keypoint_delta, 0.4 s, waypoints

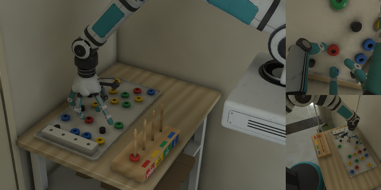R -164 864 1256, 0 100 0, -89 0 -45, 52, tips 0 -34 146, 112 -37 129, 20 27 146, -20 28 146, -109 -35 133. Base. Camera 915, 2 53 85, 100 -3 0

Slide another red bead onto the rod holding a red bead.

R501533500486499493513499507t500510499i500500500m495493500r504493499l496499496 B500500500
